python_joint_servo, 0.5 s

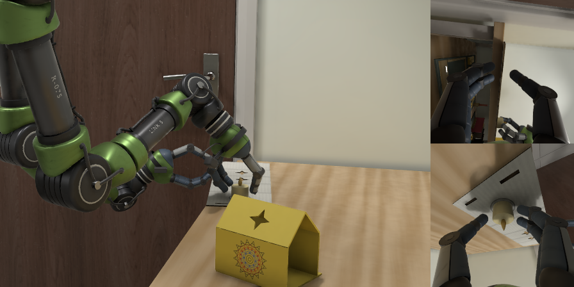R joints -37 11 104 -38 -88 -94, 545 51 33, 30 27 -91, -67 74 0, 49, tips 0 -33 145, 12 33 146, -12 33 147. L joints 34 -3 68 144 -79 44, 554 342 1, 97 -25 0, 0 0 100, 25, tips 0 22 145, 12 -21 147, -12 -21 147. Torso joints 545. Base. Camera 50 -1377 465, 29 93 -22, 96 -29 2
right.servo_j([-0.646, 0.194, 1.815, -0.664, -1.530, -1.646])
right.gripper.move(0.049)
right.move_thumb(0.000, -0.033, 0.145)
right.move_index(0.012, 0.033, 0.146)
right.move_middle(-0.012, 0.033, 0.147)
left.servo_j([0.600, -0.055, 1.188, 2.518, -1.385, 0.766])
left.gripper.move(0.025)
left.move_thumb(0.000, 0.022, 0.145)
left.move_index(0.012, -0.021, 0.147)
left.move_middle(-0.012, -0.021, 0.147)
torso.move(0.545)
base.move(0.000, 0.000, 0.000)

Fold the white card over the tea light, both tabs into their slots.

right.servo_j([-0.599, 0.311, 1.871, -0.664, -1.666, -1.847])
left.servo_j([0.599, -0.054, 1.186, 2.518, -1.385, 0.766])
left.gripper.move(0.026)
